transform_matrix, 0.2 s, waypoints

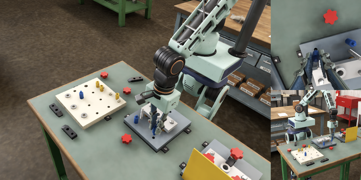R 481 143 949, 0 0 -100, -1 -100 0, 17. Base. Camera 907 434 1543, -55 -53 -65, -73 68 7
matrix: 1.000 -0.011 -0.003 0.481 -0.011 -1.000 -0.004 0.143 -0.003 0.004 -1.000 0.949; gripper: 0.017
base: 0.000 0.000 0.000

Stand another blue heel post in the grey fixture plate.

matrix: 1.000 -0.013 -0.003 0.481 -0.013 -1.000 -0.001 0.143 -0.003 0.001 -1.000 0.945; gripper: 0.000
